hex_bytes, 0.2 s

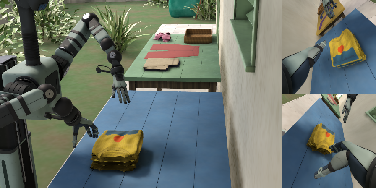R -245 642 1283, 0 100 1, 56 -1 83, 81, tips 12 -10 103, 17 87 105, 3 89 105, -10 90 102. L -126 612 1637, 0 100 5, -29 -5 95, 25, tips 47 -87 63, 23 -120 81, 4 -128 86, -14 -119 86. Base. Camera 1640, -1 34 94, 100 4 0

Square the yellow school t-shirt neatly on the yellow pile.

7CC7A57E88087FE8950008008008008008008008008008008008008007B78D07F2834808770B25800800800800800800800800800800800800800800800
